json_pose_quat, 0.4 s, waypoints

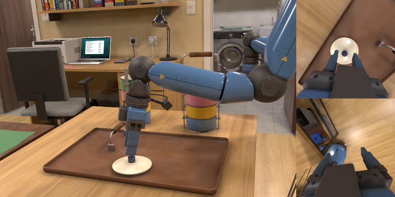R 400 -332 69, 0 0 -100, 0 -100 0, 94. L 533 405 68, 16 14 -98, 64 -77 0, 46. Base. Camera 28 1068 436, 53 -81 -27, -84 -54 -5
{"right": {"position": [0.400, -0.332, 0.069], "rotation": [0.000, 1.000, 0.000, 0.000], "gripper": 0.094}, "left": {"position": [0.533, 0.405, 0.068], "rotation": [0.037, -0.935, -0.339, -0.098], "gripper": 0.046}, "base": [0.000, 0.000, 0.000]}

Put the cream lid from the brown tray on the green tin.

{"left": {"position": [0.533, 0.404, 0.035], "rotation": [0.037, -0.935, -0.339, -0.097], "gripper": 0.009}}
